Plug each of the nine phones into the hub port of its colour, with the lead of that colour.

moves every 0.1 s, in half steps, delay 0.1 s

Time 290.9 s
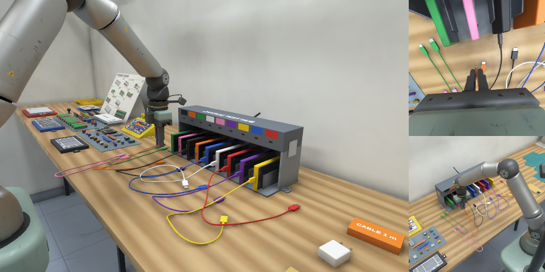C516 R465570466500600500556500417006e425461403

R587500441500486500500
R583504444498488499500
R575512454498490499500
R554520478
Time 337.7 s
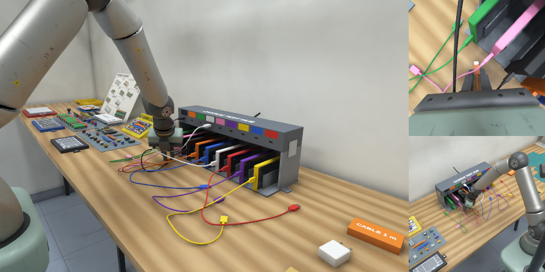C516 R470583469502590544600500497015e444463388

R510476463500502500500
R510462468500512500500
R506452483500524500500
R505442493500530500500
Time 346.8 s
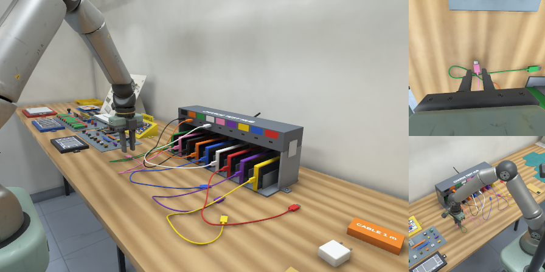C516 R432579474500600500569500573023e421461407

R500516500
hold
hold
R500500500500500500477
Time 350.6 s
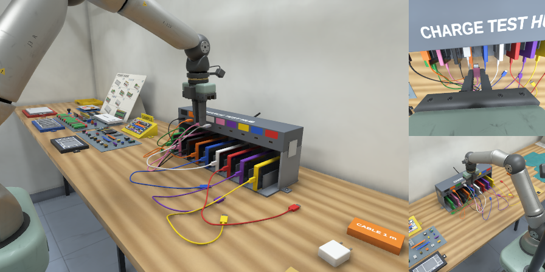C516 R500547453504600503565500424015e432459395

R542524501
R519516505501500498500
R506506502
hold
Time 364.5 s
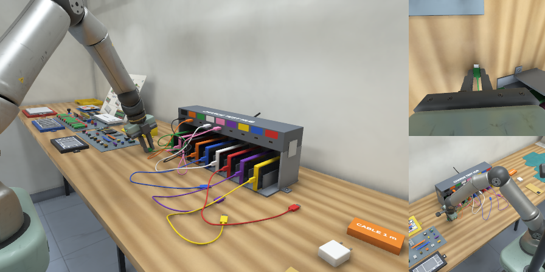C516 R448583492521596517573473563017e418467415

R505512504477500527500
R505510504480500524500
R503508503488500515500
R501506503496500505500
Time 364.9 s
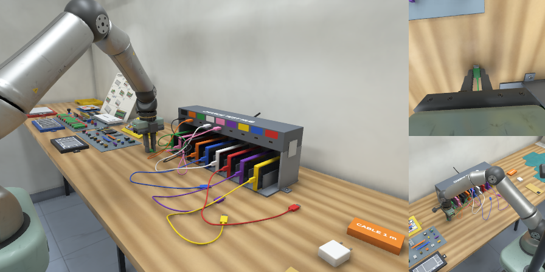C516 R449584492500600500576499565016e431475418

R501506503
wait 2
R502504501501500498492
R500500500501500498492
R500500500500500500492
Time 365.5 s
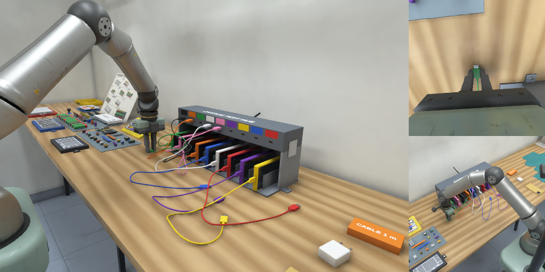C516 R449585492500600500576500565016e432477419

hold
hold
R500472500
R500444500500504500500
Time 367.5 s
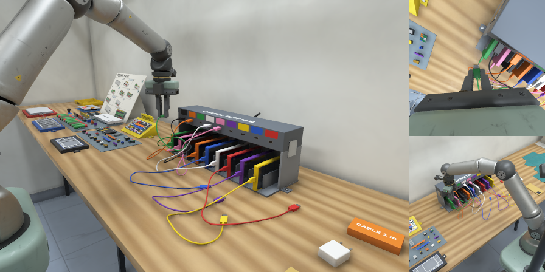C516 R465547484500600500596500472015e426464407

R541498477500536500500
R541500477500536500500
R539500476500536500500
R540500475500536500500
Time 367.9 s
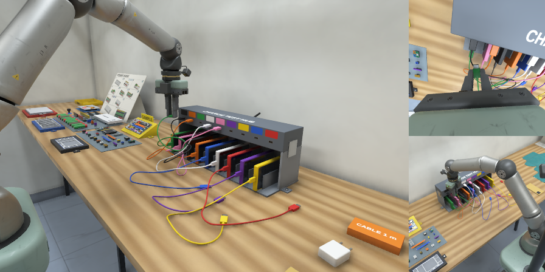C516 R474547479500600500585500447015e427463405

R542500475500536500500
R543502476500534500500
R551506474500524500500
R558512473500514500500
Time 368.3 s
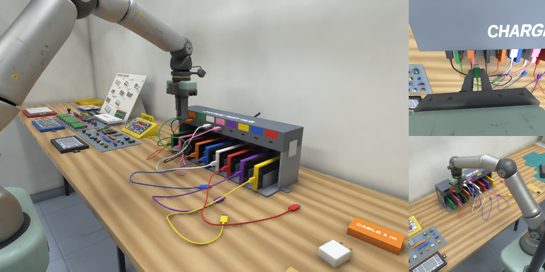C516 R483547474500600500568500427015e430464405

R549520484
R530524499
R514518503
hold
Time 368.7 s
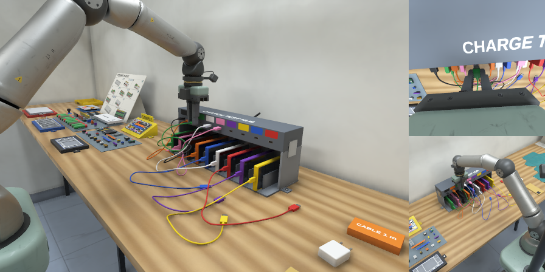C516 R492551471499600500565500424015e435467405

R500500500
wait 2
R505500504
R509500510
R511502511
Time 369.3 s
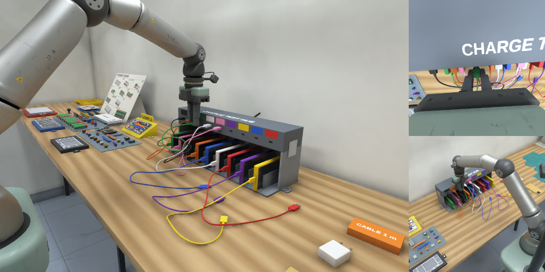C516 R493552472500600500565500424015e436468406

R510500508
R510500508
R513500511
R518500515
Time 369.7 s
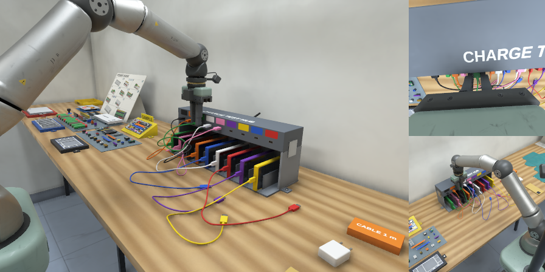C516 R494552473499600499565500424015e437470408

R523500519
hold
hold
hold
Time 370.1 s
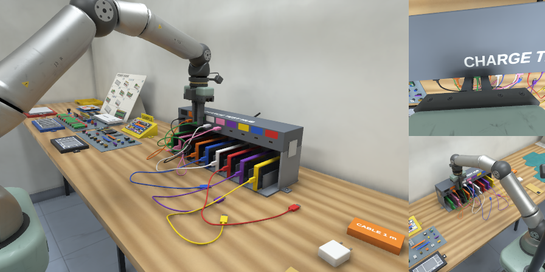C516 R496552475498600498565500424015e439473409

hold
R506500507
R503500503504500495510
R502500501503500497508
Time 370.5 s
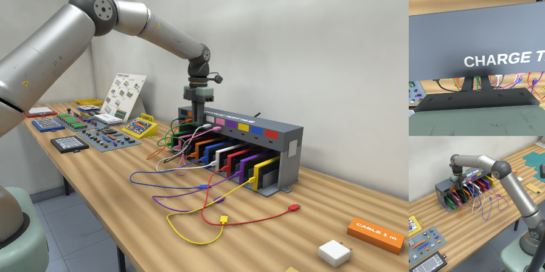C516 R496552475499600499565500424016e439472409

hold
R500500500
hold
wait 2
R496482494
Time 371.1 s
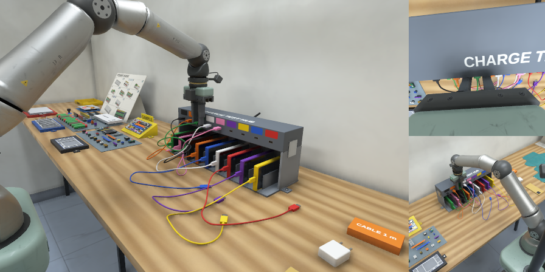C516 R496552475500600500565500424023e438471409

R496466483
R501470460500504500500
R507488438500510500500
R512496419500518500500
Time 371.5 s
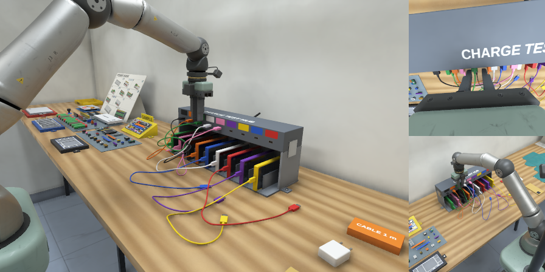C516 R496547469500600500564500423023e436466403

R512498406500526500500
R515500399500530500500
R513500398500530500500
R513500400497530501500
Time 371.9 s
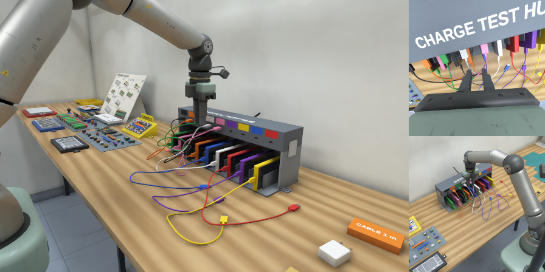C516 R498546451500600501550500413023e433460394

R515500401497530501500
R514500402500530500500
R512500406500528500500
R512500425500522500500
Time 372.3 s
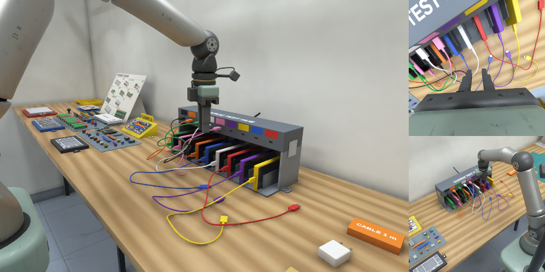C516 R501547429500600500529500404023e430454385

R509500448500516500500
R504498474
R501500492
hold
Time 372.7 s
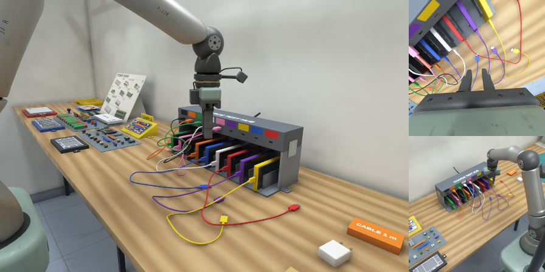C516 R503546417500600501516501401023e428452380

hold
R496530500500502500477
R491562501
R491586501500504500500
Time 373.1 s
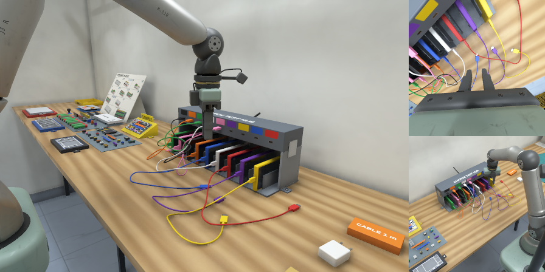C516 R503549416500600500516500401012e429452381

R492600499
R496604499500502500500
R498596499500502500523
R500574500
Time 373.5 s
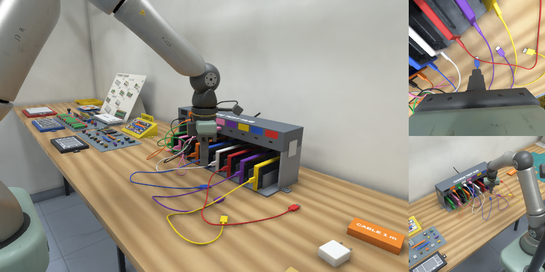C516 R501570416500600500514500401000e435457386

R500552500
R501526498
R500508500
R500506500
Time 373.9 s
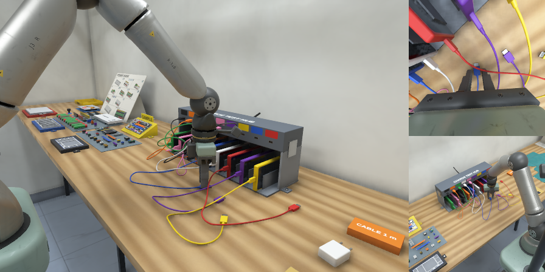C516 R501582416500600500513500401023e441462389

R500512500500500500477
hold
hold
hold
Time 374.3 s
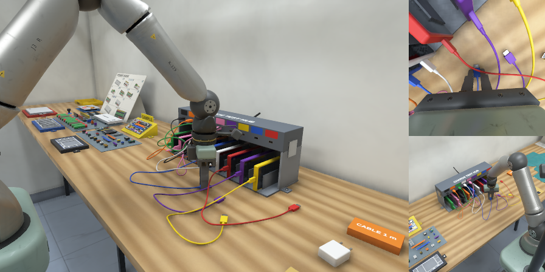C516 R501584416500600500513500401015e442462390

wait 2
R490482492
R482460485500498500500
R485434488500488500500
R495416496497478501500
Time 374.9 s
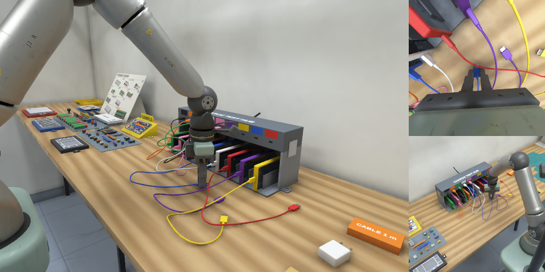C516 R500579415500600501514501401015e438459387

R500402500497474501500
R502400501500470500500
R506408500500472500500
R518422505500474500500
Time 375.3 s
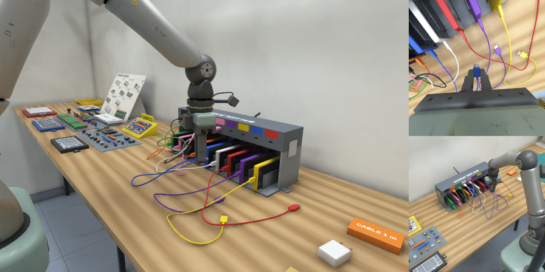C516 R499559414500600500533500405015e430453380

R541450511500476500500
R564474516500474500500
R586492522499472502500
R596500524500472500500
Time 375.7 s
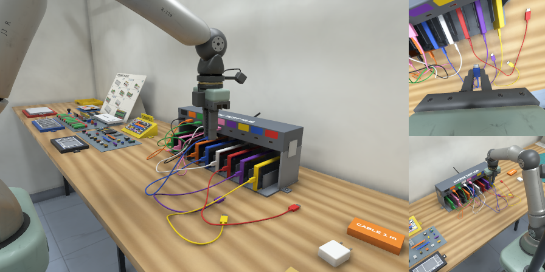C516 R510547417500600500553500415015e436456381

R598506525501478498500
R589510525501486498500
R564518522500492500500
R539522517
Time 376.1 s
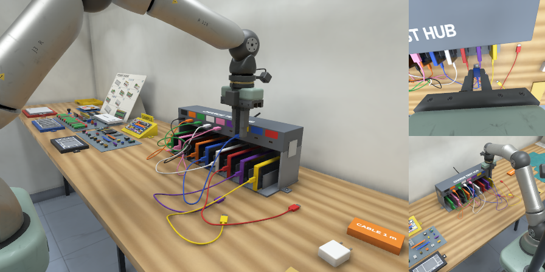C516 R528548422500600500564500423015e448465386

R515514510501500498500
hold
hold
hold
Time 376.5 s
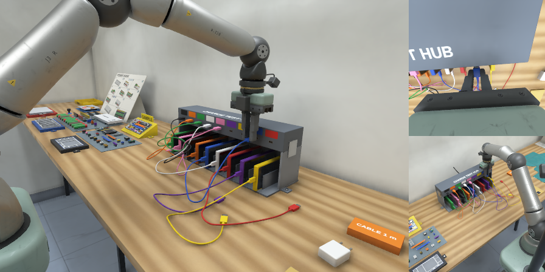C516 R533551424500600500565500424015e453470388

R505500504
R510500506
R512502509
R510500508
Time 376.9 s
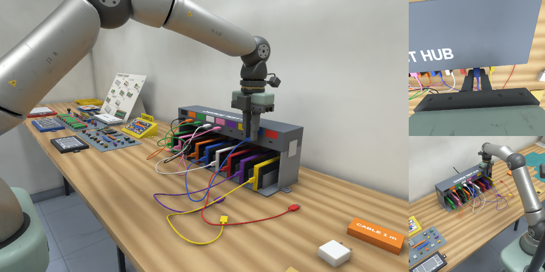C516 R534551425500600500565500424015e454471389

R509498510
R513500511
R516500515
R521500517
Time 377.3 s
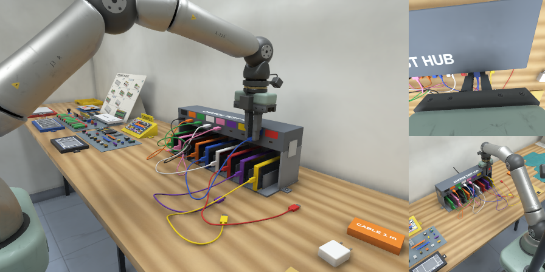C516 R535551426499600499565500424015e456473390

hold
hold
hold
R506500507
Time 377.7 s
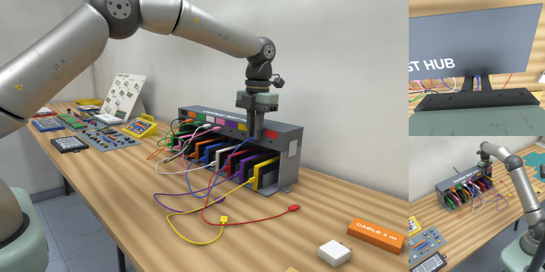C516 R536551427498600498565500424015e458475391

R503500503504500495510
R501500503503500497508
hold
hold
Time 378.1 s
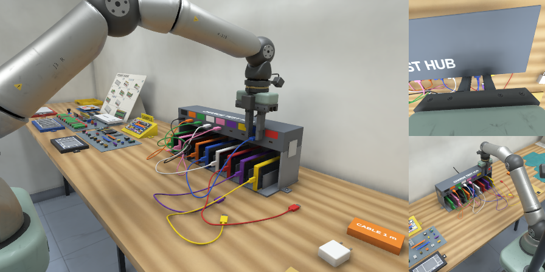C516 R537551428499600500565500424023e457474390

hold
hold
R492484493
R483472483
